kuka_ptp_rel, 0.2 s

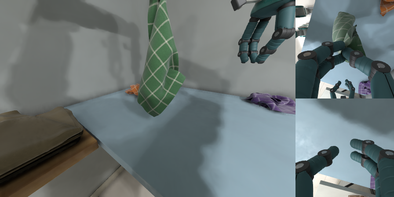R joints 101 65 -56 98 96 -104 57, 512 -209 179, 0 -1 -100, 100 -2 0, 18, tips 0 -18 145, 12 17 147, -12 17 147. L joints 139 45 -86 69 -60 102 53, 522 54 329, -1 -1 -100, 100 -6 -1, 0, tips 0 5 144, 12 -8 147, -12 -5 145. Torso joints 423. Base. Head 10 22. Camera 193 16 173, 91 16 -38, 17 -98 0

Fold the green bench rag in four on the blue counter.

; hold
